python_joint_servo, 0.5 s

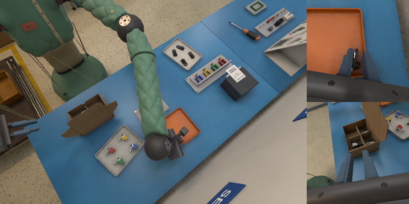R joints 91 65 -76 112 -49 54 -41, 727 -215 1053, 15 85 -50, 99 -17 0, 20. L joints 101 10 -108 41 -105 94 102, 1102 204 931, 16 54 -83, 96 -29 0, 20. Torso joints 481. Base. Camera 1102 27 1692, -27 24 -93, 61 79 3
right.servo_j([1.586, 1.142, -1.322, 1.953, -0.850, 0.938, -0.722])
right.gripper.move(0.020)
left.servo_j([1.760, 0.181, -1.880, 0.717, -1.828, 1.647, 1.773])
left.gripper.move(0.020)
torso.move(0.481)
base.move(0.000, 0.000, 0.000)

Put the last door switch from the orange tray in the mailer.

left.servo_j([1.759, 0.179, -1.881, 0.713, -1.828, 1.647, 1.770])
left.gripper.move(0.000)
